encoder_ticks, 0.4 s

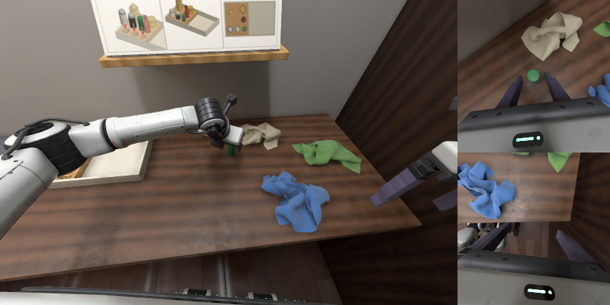R joints -2 127 -7 125 117 -63 26, 328 -388 958, 0 -1 -100, 0 -100 1, 128. L joints 74 22 -84 91 -129 71 53, 581 20 852, 47 -17 -87, -34 -94 0, 61. Torso joints 338. Base. Head 3 49. Camera 148 4 1304, 66 3 -75, 5 -100 0
2023,3493,1964,3468,3383,1333,2348,128,2885,2295,1092,3088,584,2856,2650,61,338,0,0,2048,2082,2602

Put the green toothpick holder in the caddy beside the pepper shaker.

2023,3493,1964,3468,3383,1333,2348,128,2881,2288,1090,3073,581,2847,2646,61,338,0,0,2048,2081,2601
